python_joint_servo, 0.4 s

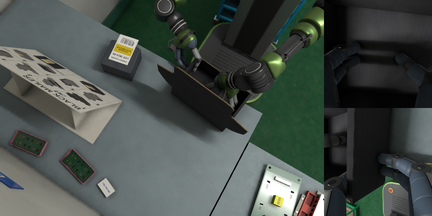R joints 14 -6 83 78 -84 55, 481 -123 832, 41 51 -76, 5 -84 -54, 10, tips 0 -17 144, 12 9 142, -12 11 143. L joints -16 9 78 37 -73 88, 545 32 821, 23 1 -97, -12 -99 -4, 58, tips 0 38 145, 12 -37 147, -12 -37 146. Torso joints 715. Base. Camera 964 34 1812, -28 -16 -95, -52 85 1
right.servo_j([0.237, -0.108, 1.443, 1.353, -1.460, 0.962])
right.gripper.move(0.010)
right.move_thumb(0.000, -0.017, 0.144)
right.move_index(0.012, 0.009, 0.142)
right.move_middle(-0.012, 0.011, 0.143)
left.servo_j([-0.279, 0.165, 1.364, 0.654, -1.267, 1.527])
left.gripper.move(0.058)
left.move_thumb(0.000, 0.038, 0.145)
left.move_index(0.012, -0.037, 0.147)
left.move_middle(-0.012, -0.037, 0.146)
torso.move(0.715)
base.move(0.000, 0.000, 0.000)

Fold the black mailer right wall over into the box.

right.servo_j([0.227, -0.126, 1.486, 1.327, -1.434, 0.988])
right.gripper.move(0.000)
right.move_thumb(0.000, 0.010, 0.130)
right.move_index(0.012, -0.006, 0.136)
right.move_middle(-0.012, -0.003, 0.139)
left.servo_j([-0.274, 0.166, 1.334, 0.663, -1.246, 1.503])
left.gripper.move(0.065)
left.move_thumb(0.000, 0.041, 0.147)
left.move_middle(-0.012, -0.046, 0.148)
